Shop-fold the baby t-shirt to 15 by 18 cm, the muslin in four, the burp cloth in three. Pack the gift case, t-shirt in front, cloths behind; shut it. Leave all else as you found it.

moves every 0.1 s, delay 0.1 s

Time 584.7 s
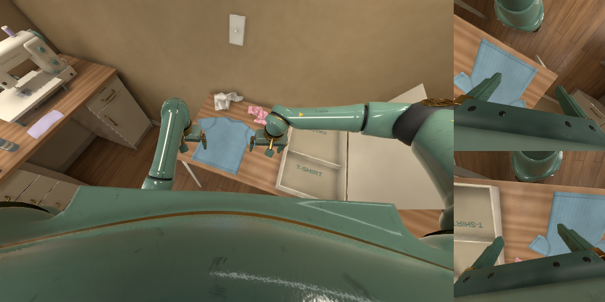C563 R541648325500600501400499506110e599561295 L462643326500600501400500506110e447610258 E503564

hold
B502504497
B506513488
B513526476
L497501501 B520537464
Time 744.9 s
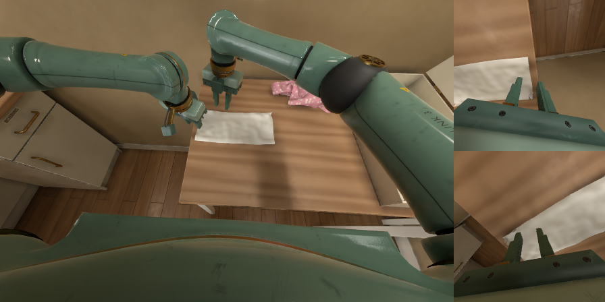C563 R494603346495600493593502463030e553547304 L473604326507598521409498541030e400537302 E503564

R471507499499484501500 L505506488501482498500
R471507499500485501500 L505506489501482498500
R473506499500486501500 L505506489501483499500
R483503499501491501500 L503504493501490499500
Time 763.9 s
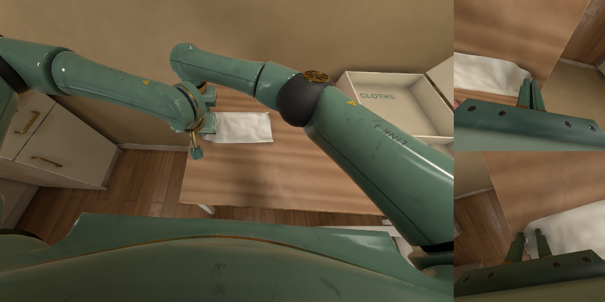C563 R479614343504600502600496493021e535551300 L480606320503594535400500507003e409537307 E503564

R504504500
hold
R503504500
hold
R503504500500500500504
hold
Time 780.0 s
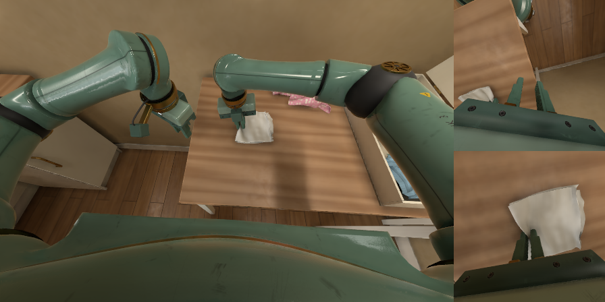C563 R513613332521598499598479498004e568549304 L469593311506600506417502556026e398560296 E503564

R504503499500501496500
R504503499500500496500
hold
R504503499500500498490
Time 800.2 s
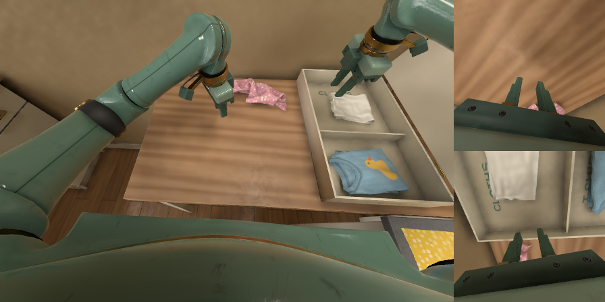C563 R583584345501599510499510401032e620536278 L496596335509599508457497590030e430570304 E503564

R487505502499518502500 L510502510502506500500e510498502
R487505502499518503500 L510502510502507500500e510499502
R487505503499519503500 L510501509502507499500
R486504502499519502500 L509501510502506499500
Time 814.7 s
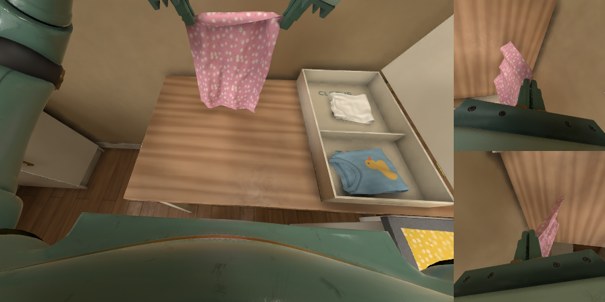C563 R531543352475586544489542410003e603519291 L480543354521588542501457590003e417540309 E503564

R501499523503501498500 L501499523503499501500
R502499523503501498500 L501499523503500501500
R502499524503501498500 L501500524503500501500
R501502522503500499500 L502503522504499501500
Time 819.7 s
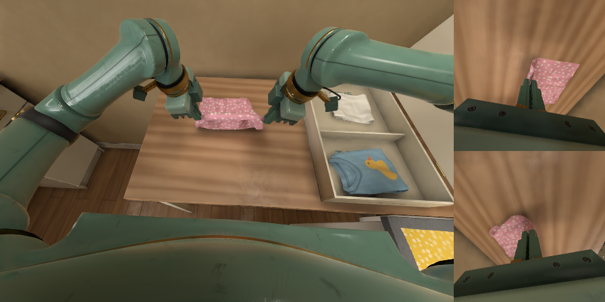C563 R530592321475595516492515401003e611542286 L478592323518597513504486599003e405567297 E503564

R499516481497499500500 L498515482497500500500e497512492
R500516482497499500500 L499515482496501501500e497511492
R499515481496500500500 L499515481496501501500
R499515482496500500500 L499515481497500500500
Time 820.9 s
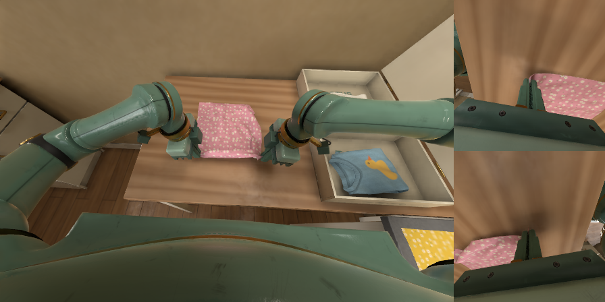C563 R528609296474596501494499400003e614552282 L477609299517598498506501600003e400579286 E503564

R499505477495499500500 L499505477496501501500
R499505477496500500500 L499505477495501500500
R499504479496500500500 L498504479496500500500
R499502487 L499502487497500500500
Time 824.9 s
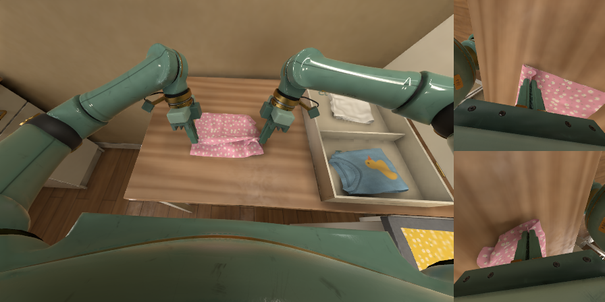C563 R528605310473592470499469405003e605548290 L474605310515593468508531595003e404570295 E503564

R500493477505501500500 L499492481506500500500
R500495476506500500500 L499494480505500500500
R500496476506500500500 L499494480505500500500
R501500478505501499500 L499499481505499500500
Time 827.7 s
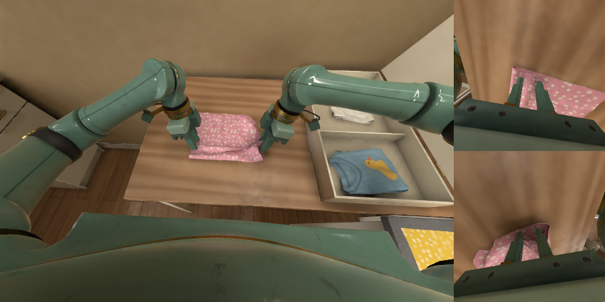C563 R528610309474595484497482402026e607551287 L474610311516597482507517598026e403575290 E503564

hold
hold
hold
hold
R500500507504501501500 L500497505502500500500
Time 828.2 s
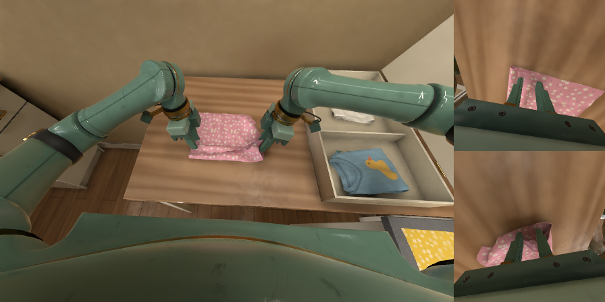C563 R528610310473596488496486401026e608551287 L474610312516598485507514599026e403576290 E503564

R499501515508501501504 L499494511504500499500
R499502518510501502500 L498493514505499499500
R498501518509501502500 L497493514505499500500
R499500517508502502500 L495492515505500500500
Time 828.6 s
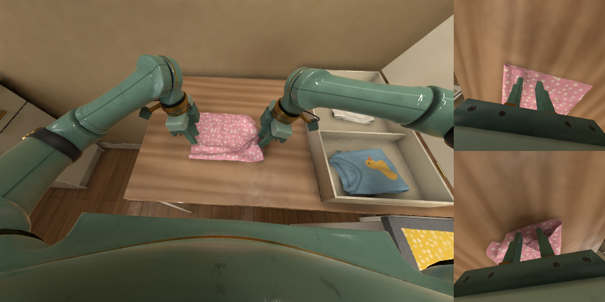C563 R528610317471596499495498400030e609552286 L473607317517598491506508599026e403575290 E503564

R500500517507501503500 L492491517505500500500
R500500516507501504500 L489491518505499500500
R499498514506501504500 L488491518505499500500
R498495508504501504500 L489493516503500499500
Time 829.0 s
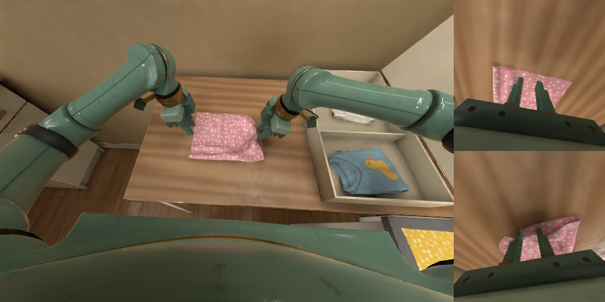C563 R528610323467594508493506400030e609554285 L470604323517599497506502600026e402574291 E503564

R497491502501500504500 L489494514e497501497
R497489498499500504500 L488495512500500498500
R497488498499499504500 L489496511
R497488498499499504500 L489496512500500498500
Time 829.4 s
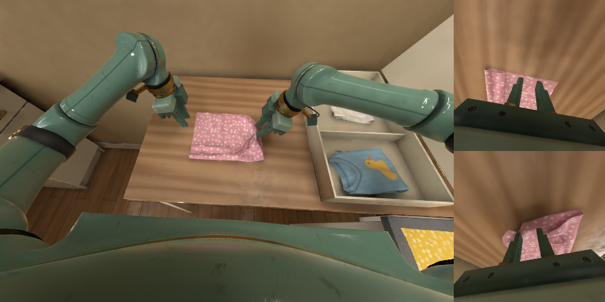C563 R526607324462592509493507400030e611553284 L465602330519598498506500600026e400573290 E503564

R497489498499500504500 L490496512
R497493498 L493497507
R498497499499500501500 L497498502
hold
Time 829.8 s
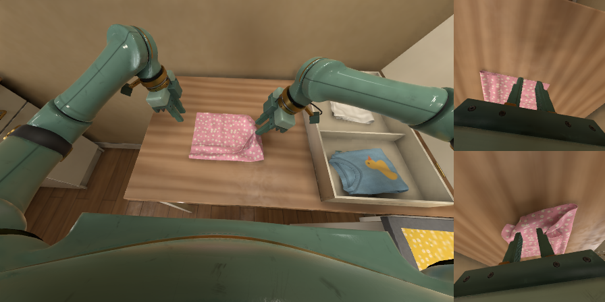C563 R525604323458591508493505400030e611553283 L462601333521598498506500600026e399572290 E503564

hold
hold
R501498494499499500500 L508498494500500499500
R502496489497499500500 L516496489499500498494
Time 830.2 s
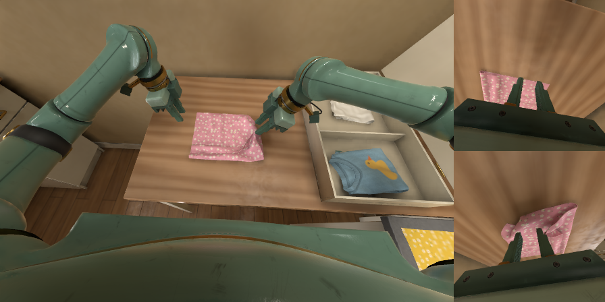C563 R525603323458591507493504400030e612552283 L463601332521598498506500600026e399572290 E503564

R502494487497499500500 L520495486499500498500
R502495488497500500500 L520496485499500497496
R499499488 L524496481499500497500
R496504489499500500500 L529497477498500497496e512506504
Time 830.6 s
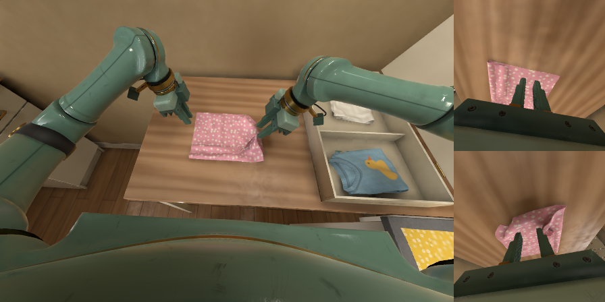C563 R526602318458591503494501400030e613551282 L472599326525597497506501600016e402572291 E503564

R495506489 L533497474498500496500e515508504
R495506490 L533497474498500496496e516508504
R497508496 L532498476499500496500
R500512501 L533499478499501495495
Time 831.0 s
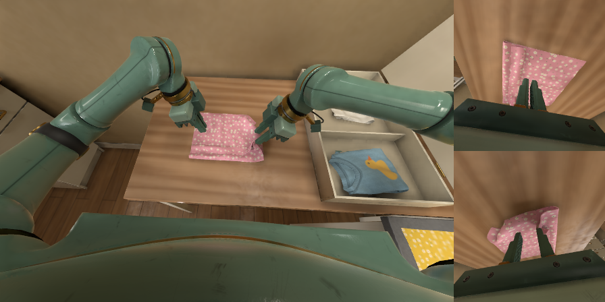C563 R524605315458591503494500400030e613553282 L485598316529595495506503600005e408576293 E503564

R502514505 L533500479498501495500
R502512505 L531499480498500495500
R502509506 L528500483499500496500e520511501
R504505507 L525501486499500497500e520511500
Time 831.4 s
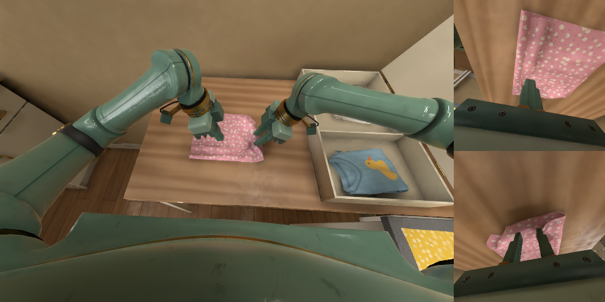C563 R525610317458591502494500400030e612556282 L498598308535593493507505600000e416579294 E503564

R504504508 L524502488498500497500
R504503508 L524502489498500497500
R504504507 L525505489498500496500
R505504507 L526507490498501496500
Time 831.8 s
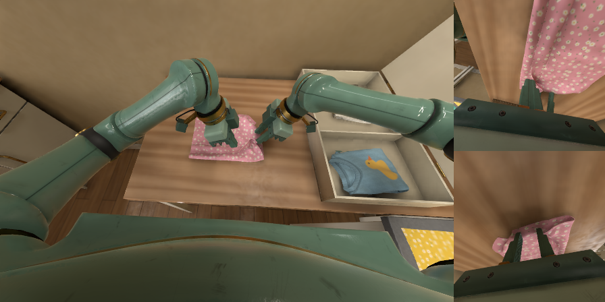C563 R527612320458591503494500400030e612557282 L508600303539591490507507599000e424583294 E503564

R503503505 L517505494
L506501498500500499500
hold
hold
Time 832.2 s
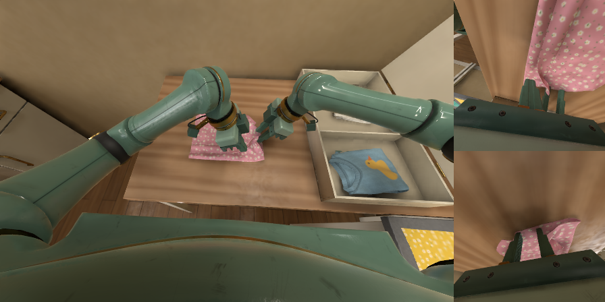C563 R527613322458591503494500400030e612557282 L513601302541590489508508599000e428584293 E503564

L500500499
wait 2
R506495498
R512490496
R515487496
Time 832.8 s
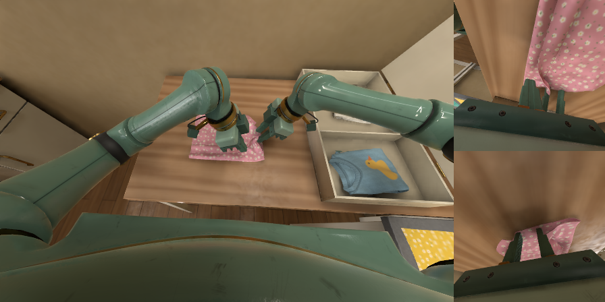C563 R528612321458591503494500400030e612556281 L513601302541590489508508599000e427585293 E503564

R512488494
R506486489498499500500
R498485484496499500500
R489492487495499500500
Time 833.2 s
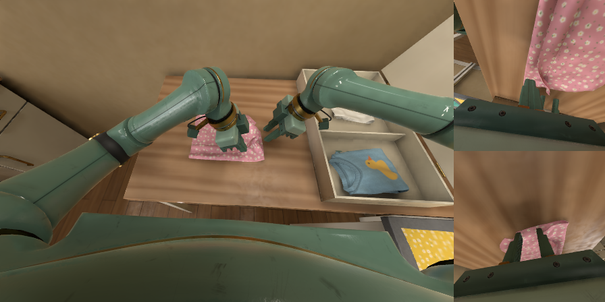C563 R533606318458591501494499400030e617552278 L513601302541590489508508599000e427585293 E503564

R484502494496499500500
R482507499496499500500
R483508500497499500500
R489504499
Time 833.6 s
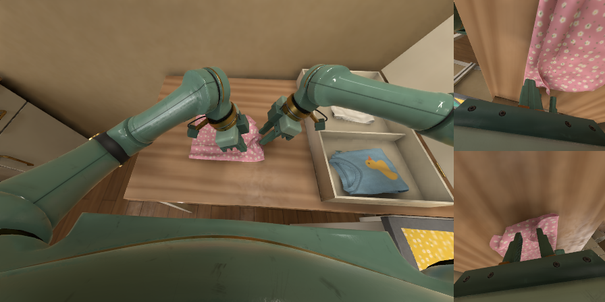C563 R527606315458591496496493400030e613553281 L513601302541590489508508599000e427585293 E503564

hold
R500499499500500501500
R500500500
hold
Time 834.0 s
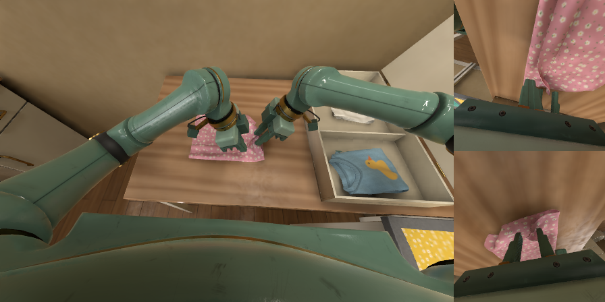C563 R525607315458590494496492400030e611554283 L513601302541590489508508599000e427585293 E503564

R499499500500500500493
R500499500
hold
hold
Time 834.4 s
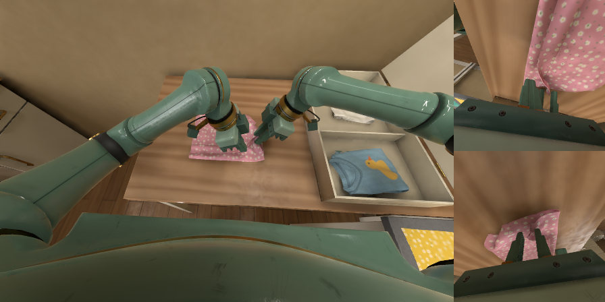C563 R524607315457590494496492400023e611554283 L513601302541590489508508599000e427585293 E503564

R500500500500500500492
hold
hold
R499499500500500500494
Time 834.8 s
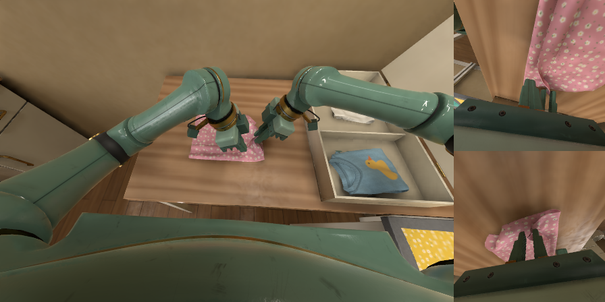C563 R525608316457590494496492400015e611554283 L513601302541590489508508599000e427585293 E503564

R499499501
hold
hold
hold
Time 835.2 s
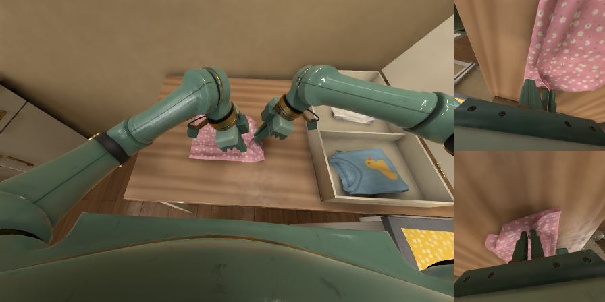C563 R524607316457590494496491400008e611554283 L513601302541590489508508599000e427585293 E503564

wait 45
R500500500500500500495
hold
hold
R500499500
hold
hold
hold
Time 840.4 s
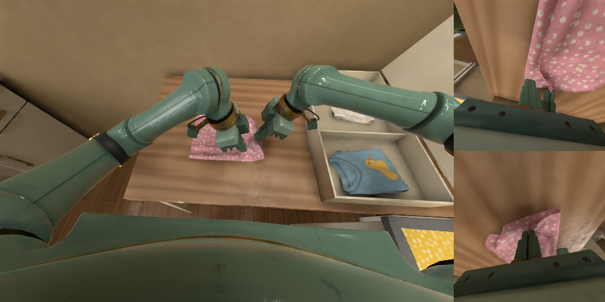C563 R524607316457590494496491400002e611554283 L513601302541590489508508599000e427585293 E503564

hold
R501501500496499500500 L502503500
R503502502492498500500 L504507500e506508493
R505502503490498501500 L506510499e507510492
R505502502489498501500 L505510499
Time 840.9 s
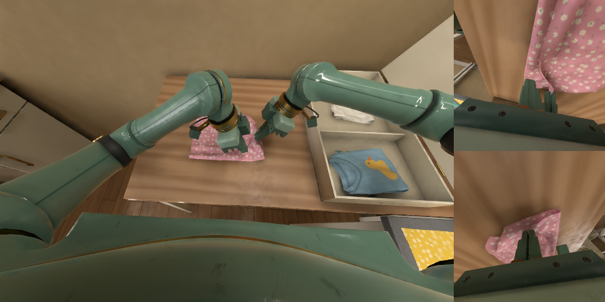C563 R526608317457589485498482402002e609554285 L514604302541590489508508599000e429587291 E503564

R504503501490498500500 L504509500
R503504501490497500500 L503509502
R503504501491498500500 L503509503
R504504501491498501500 L502508504
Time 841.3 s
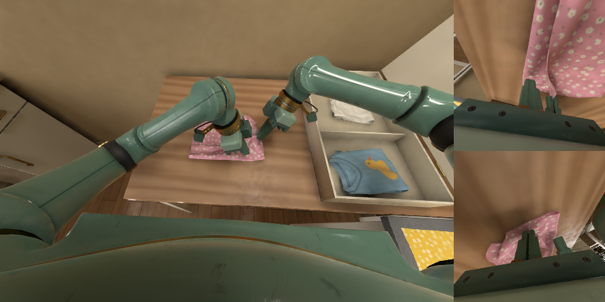C563 R527610318457585471502468405002e606555287 L516608303541590489508508599000e431589289 E503564

R503502501494499501500 L501507507
R501501500496499500500 L499505511
R500501499498499500500 L498504513
R500501500498499500500 L498504512
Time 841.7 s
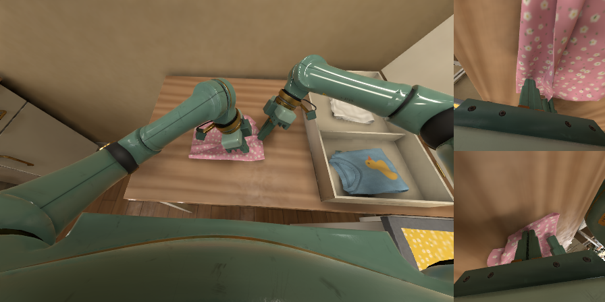C563 R528611318457583464503462408002e604555288 L516610306541590489508508599000e431590289 E503564

L499503507
hold
R500499499
hold
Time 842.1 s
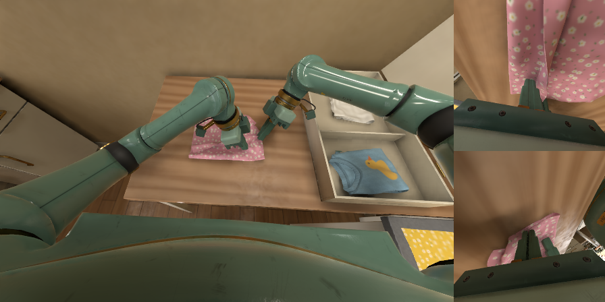C563 R528611318457582463504461408002e604556289 L515611309541590489508508599000e431590289 E503564

hold
L493499501500500502500
L486500503500500505500e494495504
L482500504500500506500
L482500503499501507500
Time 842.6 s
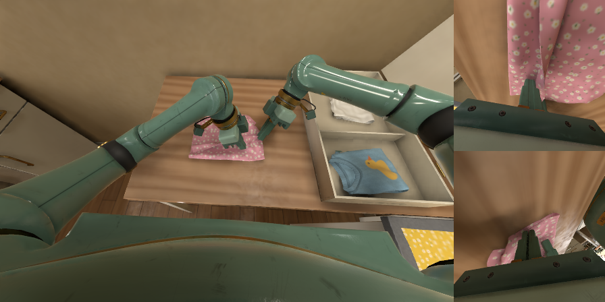C563 R528611318457582463504461408002e604556289 L512611309538592489507509599000e429588290 E503564

L482500503499501507500
L482500503499500507500
L482500503499500507500
L482500502499501507500
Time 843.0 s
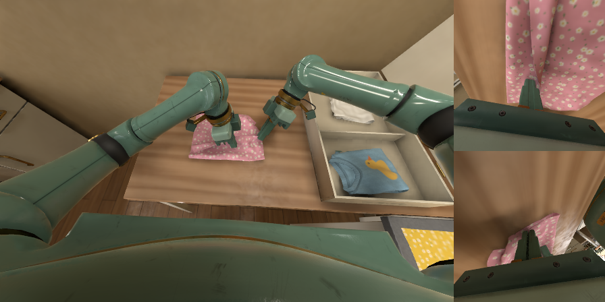C563 R528611318457582463504461408002e604556289 L504612311529595488507510599000e425584294 E503564

L482500502499501507500
L482500502499501508500
L482500502499501508500e494490506
L483500502499501507500e495491505
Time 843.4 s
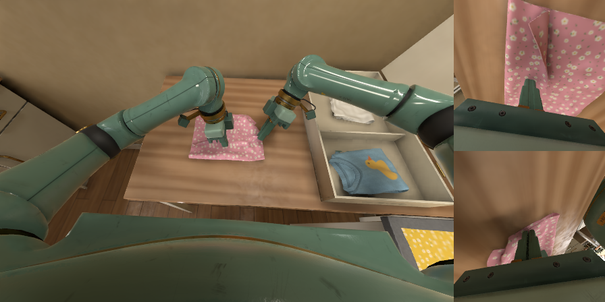C563 R528611318457582463504461408002e604556289 L497612312518597487507512599000e422579296 E503564

L483500502499500507500e494491505
L483500502499500507500
L484500501498501507500
L484499502498501507500
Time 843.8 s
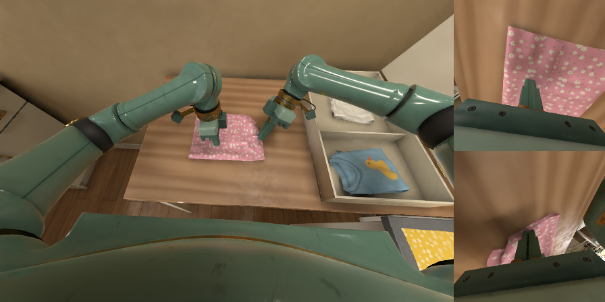C563 R528611318457582463504461408002e604556289 L491612313510598485506514599000e419576298 E503564

L484499502499500507500
L485500501499500506500
L491500500
hold
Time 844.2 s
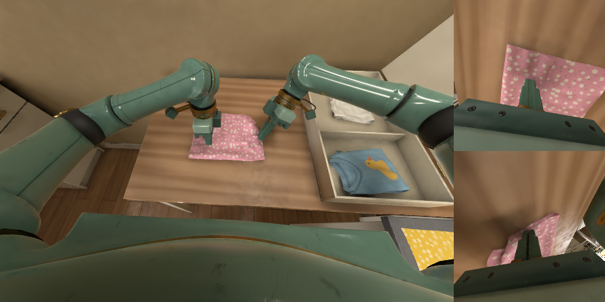C563 R528611318457582463504461408002e604556289 L484612313500599483506517598000e417571300 E503564

hold
hold
hold
R500499501503501500514 L498497501
R500499502505501499510e504495498 L495496502501500499514
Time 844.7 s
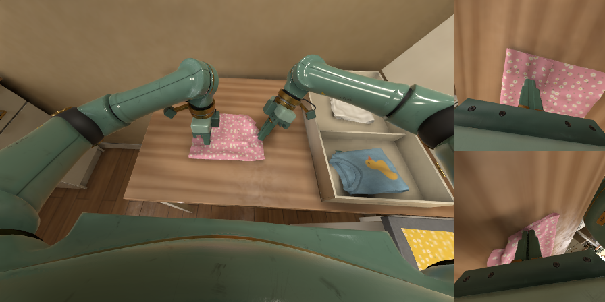C563 R528611318457583464503462408005e604556288 L483612314499598483505517598000e416571300 E503564

R500498502507501498500 L494495503502500499507
R500498503507501498507 L494495503502500499497
R501498504508502498500 L494494506502500498500
R501498505510502497509 L493493509503500497503
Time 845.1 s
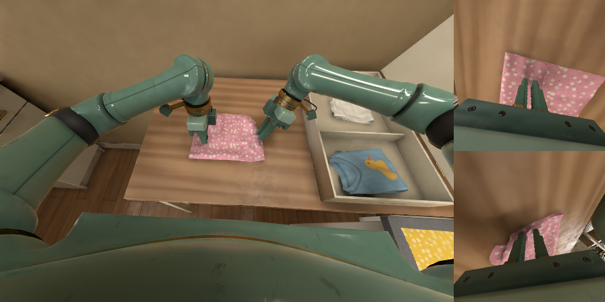C563 R528611320459587474501472404019e606554288 L481610316501599485506515599009e413570299 E503564

R500497506511502497500 L492492511503500496500
R500497506510502497500 L493493511503500496500
R500496509508502497500 L495495513503500497500e497504497
R500496510507501497500 L496496516503500498506e500504498
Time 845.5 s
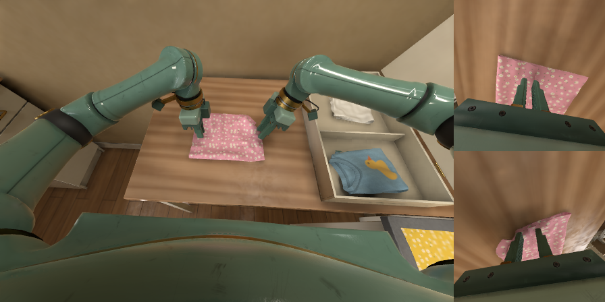C563 R528609323462592488497486401026e607552287 L478607321507599490506510599012e410571298 E503564

R500496511506501497500 L497496517502500498500e502502500
R500496511505501497500 L497496518502500498500
R500496512505501497500 L497496518503499499500
R500496512505500497500 L497497518503499499505
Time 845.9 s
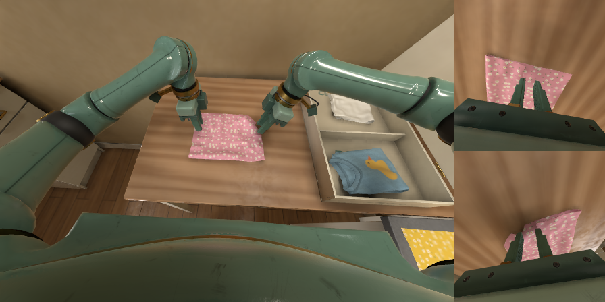C563 R528608328466594495495493400026e606551289 L476606328509599493506507600018e411571298 E503564

R499496514505500497500 L498498519503500499500
R496496516503500497500 L498500519504500499500
R495496518503501496500 L498501521504500500500
R495497518502501496500 L498501520504500500507
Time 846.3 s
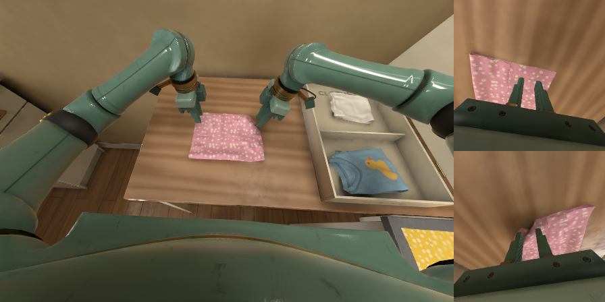C563 R527606333470595500495498400026e603550291 L476605335510599497506503600023e412571298 E503564

R496499515 L499501517e509505501
R495501513501500499500 L499502513
R495502511501500499500 L500504511501500501500
R496503510501500498500 L500503510501500502500
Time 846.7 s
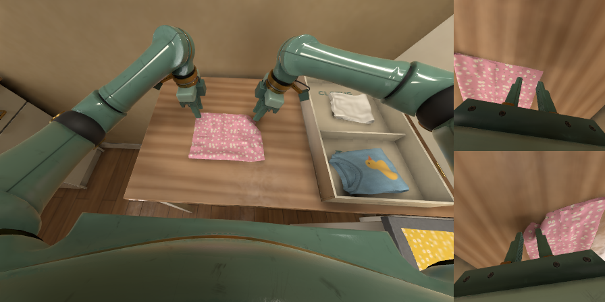C563 R525606340473596501494500400026e598549294 L475606342510599499506500600030e416572299 E503564

R498502506 L500501506
hold
R500499500
hold
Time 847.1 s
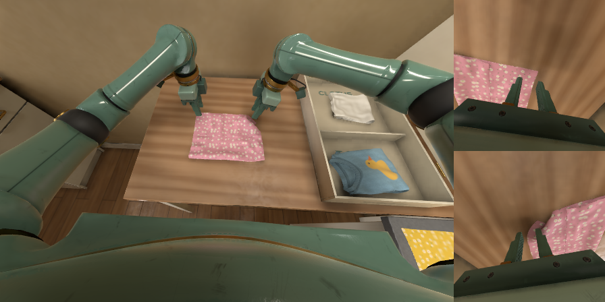C563 R525607342474597502494500400026e595549296 L475607345509600500506500600030e418572300 E503564

hold
R500503499501500500500 L500500500
R500507498503500500500
R500509498503500500500
R499509498503501500500
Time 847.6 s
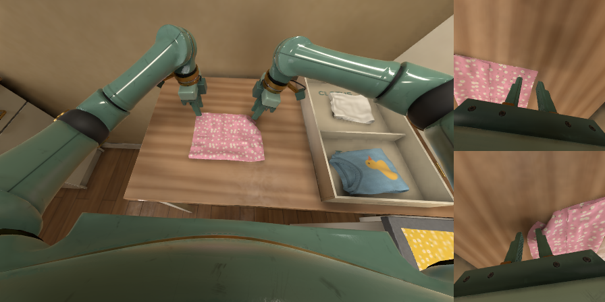C563 R525609342475597504494503400026e596550295 L475607345509600500506500600030e418572300 E503564

R498508498
R496507498501500500500
hold
hold
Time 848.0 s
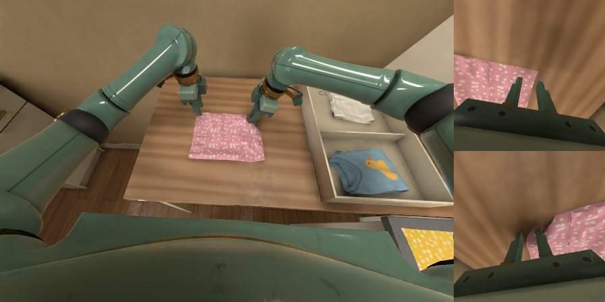C563 R523613341475597506494505400026e595552295 L475607345509600500506500600030e418572300 E503564

hold
R499501500
R499502500
R499503500
hold
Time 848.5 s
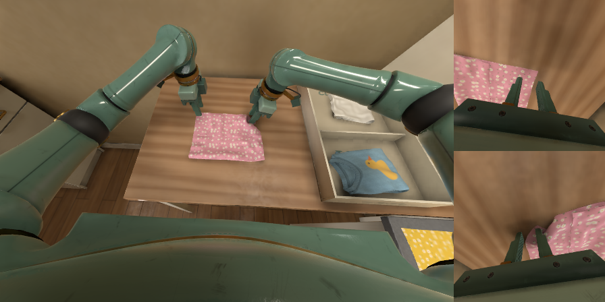C563 R523613341475596506494505400026e595553295 L475607345509600500506500600030e418572300 E503564

R500504499
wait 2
R500503500501500505500
R501501500501500511500
R502501501501500513500
